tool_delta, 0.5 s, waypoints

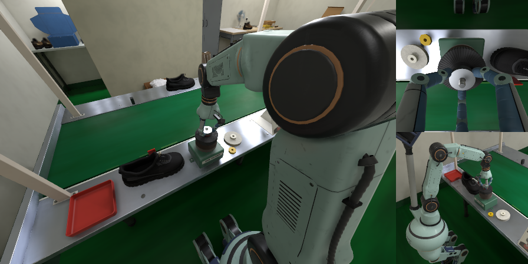R 41 425 444, -1 100 0, -100 -1 2, 43, tips 0 -29 147, 26 15 147, -26 15 147. Base. Camera 618, 0 70 71, 100 0 0

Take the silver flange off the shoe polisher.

R495495447499496500484t500514495i483490492m518489492 B500500500
